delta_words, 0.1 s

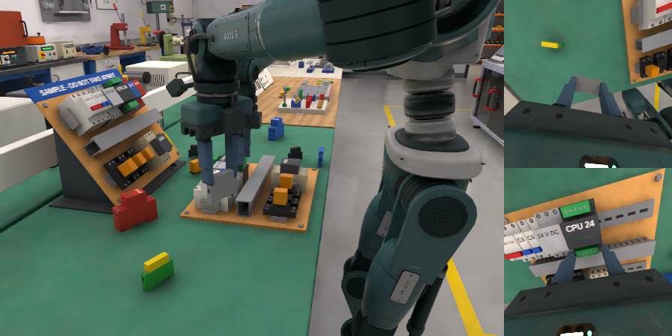R -23 329 905, 0 100 0, 23 0 97, 49. L -54 242 587, 0 100 0, 71 0 70, 41. Base. Camera 420, 0 37 93, 100 0 0

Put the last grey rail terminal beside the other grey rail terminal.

R right 4 up 21 away 15 tipaway 0 open 9 L right 27 up 3 away 58 cw 10 close 9 B500500500
